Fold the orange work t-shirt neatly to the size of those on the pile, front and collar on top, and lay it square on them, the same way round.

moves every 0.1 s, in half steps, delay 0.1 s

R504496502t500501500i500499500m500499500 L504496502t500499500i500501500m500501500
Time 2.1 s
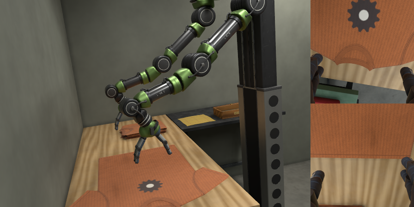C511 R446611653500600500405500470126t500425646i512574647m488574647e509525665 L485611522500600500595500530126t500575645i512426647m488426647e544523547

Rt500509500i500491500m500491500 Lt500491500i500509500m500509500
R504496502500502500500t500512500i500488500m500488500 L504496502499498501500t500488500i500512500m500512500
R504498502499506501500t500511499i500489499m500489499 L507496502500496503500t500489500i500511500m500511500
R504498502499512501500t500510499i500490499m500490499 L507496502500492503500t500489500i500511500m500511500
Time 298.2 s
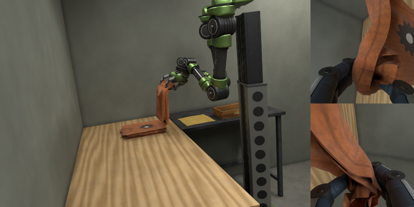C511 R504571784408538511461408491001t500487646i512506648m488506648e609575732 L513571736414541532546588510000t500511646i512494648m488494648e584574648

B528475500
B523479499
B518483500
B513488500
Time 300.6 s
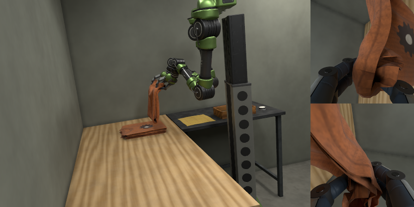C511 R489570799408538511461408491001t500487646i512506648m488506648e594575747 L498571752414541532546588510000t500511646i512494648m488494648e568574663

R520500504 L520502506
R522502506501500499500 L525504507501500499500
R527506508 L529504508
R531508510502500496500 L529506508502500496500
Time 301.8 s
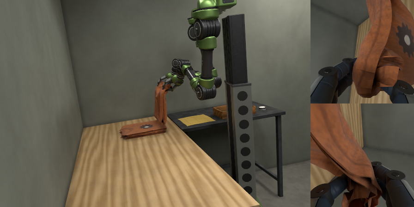C511 R501576803411544511455411490001t500487646i512506648m488506648e597574741 L510577756417545532551585512000t500511646i512494648m488494648e571575663

R508508500 L508508500
R506504500 L506504500501500499500
L504502499
hold
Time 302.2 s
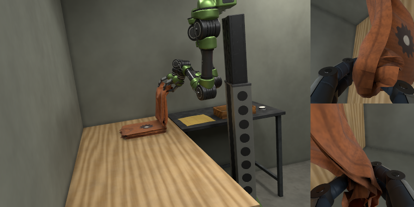C511 R502578804412545512454412489001t500487646i512506648m488506648e598574740 L511578757418547532553584512000t500511646i512494648m488494648e571575663

R503498497
hold
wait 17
R501500499
R500504497501500499500 L500502497
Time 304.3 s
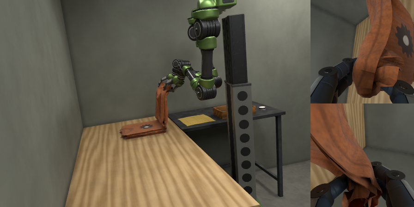C511 R502578804412545512454412489001t500487646i512506648m488506648e598574740 L511578757418547532553584512000t500511646i512494648m488494648e571575662

R500508497500500497500 L500508497
R497512497500500497500 L497514497500500497500
R494516497500500497500 L494518497502500496500
R490520495502500496500 L490520495502500496500
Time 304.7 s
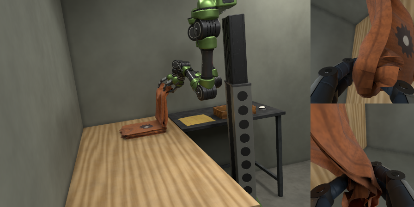C511 R501580804412546512452413489001t500487646i512506648m488506648e598574740 L511580757418548532554584512000t500511646i512494648m488494648e571575662

R486524494503500494500 L486524494502500496500
R480524494502500493500 L480526494502500493500
R475524493502500493500 L475526493502500493500
R468524495502500493500 L468524492502500493500
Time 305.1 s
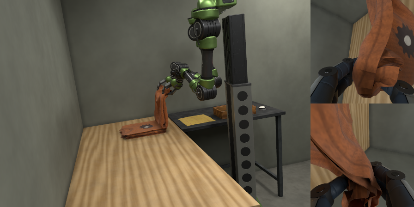C511 R498584803414550512449415488001t500487646i512506648m488506648e598574741 L508585756420550533556581513000t500511646i512494648m488494648e571575661

R461522493503500492500 L462522492502500493500
R458520490502500490500 L458520490503500492500
R455520490502500490500 L455522490503500492500
R454520491502500490500 L454522491503500492500
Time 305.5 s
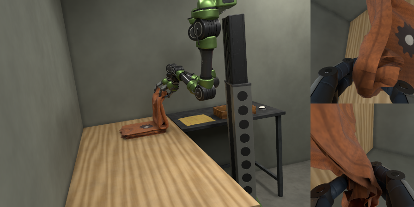C511 R491589802417554513445418487001t500487646i512506648m488506648e595575747 L501589755422554533560578514000t500511646i512494648m488494648e569575661

R452522490502500490500 L452522490502500493500
R452522490505500490500 L452522490502500493500
R455522490503500492500 L454524488502500490500
R456522491502500490500 L455524490502500490500
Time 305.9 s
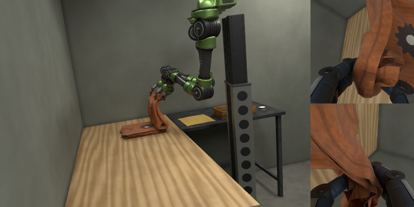C511 R482593801420559514440422486001t500487646i512505648m488506648e588576752 L492594754425557534564575515000t500511646i512494647m488494648e566574662

R456522491502500490500 L455524490502500490500
R455524490502500490500 L456524491503500492500
R455526490502500490500 L455526490503500492500
R455526490502500490500 L455526490503500492500
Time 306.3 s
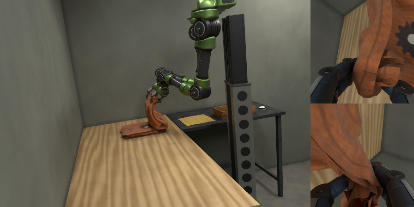C511 R474598800424563515435425485001t500487646i512505648m488506648e581576756 L483599753429561535569571516000t500511646i512494647m488494648e562574664

R452526490505500490500 L454528488502500490500
R452526490505500490500 L454528488503500489500
R455524490503500492500 L455526490503500489500
R459522492502500490500 L458524490503500492500
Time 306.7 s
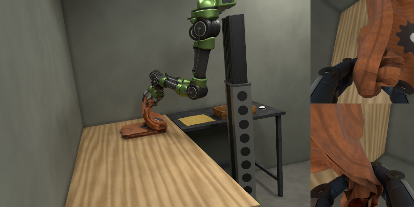C511 R465604798428568516430430484001t500487646i512505648m488506648e573576759 L475604751433565536573566517000t500511646i512494647m488494648e558572666

R465518492 L466520490502500493500
R473516492500500494500 L473514492502500493500
R483510494502498496500i500484492 L482510492
R490506495 L489506497
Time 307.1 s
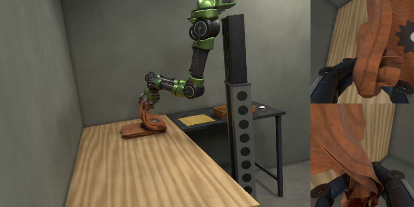C511 R459608797431571516427433483001t500487646i512505648m488506648e566575761 L468608750436568537576562518000t500511646i512494647m488494648e553571667

hold
R500500497 L500500497
hold
hold
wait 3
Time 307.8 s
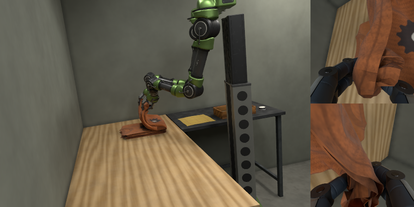C511 R457608797432571516427434483001t500487646i512505648m488506648e564575761 L467609750436568537576562518000t500511646i512494647m488494648e552571668

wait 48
L504498499
R506498500 L507498499 B502501500
R510498499 L510498499 B503501500
R511498500 L510498499 B505501500
R514498500 L514498500 B506502500
R517498503 L517498503 B507502500
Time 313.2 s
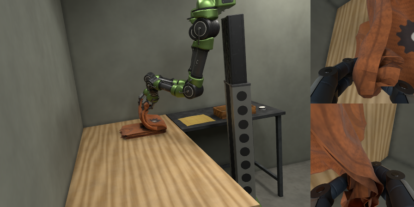C511 R457608797432571516427434482001t500487646i512505648m488506648e564575761 L467609750436568537576562518000t500511646i512494647m488494648e552571667

R521498502 L521498502 B508502500
R524496502 L524498502 B509503500
R525498504 L527498505 B510503500
R528498504 L528500504 B511503500
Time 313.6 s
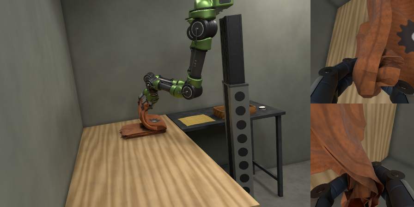C511 R457608797432571516427434483001t500487646i512505648m488506648e563575759 L467609750436568537576562518000t500511646i512494647m488494648e550571666

R530498505 L530498505 B512504500
R532498505 L532498505 B513504500
R535498505 L534498504 B513504500
R535498505 L535500505 B514504500
